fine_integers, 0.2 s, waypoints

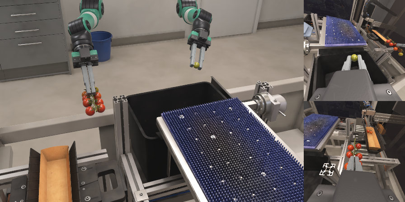R 635 -347 58, 85 -2 -53, -1 -100 1, 3. L 570 40 60, 80 -44 -41, -30 -89 36, 20. Base. Camera 1475 -416 566, -79 25 -55, 30 95 1
63465,-34708,5818,27328,-64,15184,289,56966,4027,5969,22997,-1088,13407,1996,0,0,0

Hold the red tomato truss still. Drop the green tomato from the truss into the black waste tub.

62270,-37474,4903,27308,-90,15168,0,57681,4446,6283,23764,-2540,14128,25,-1,1,0
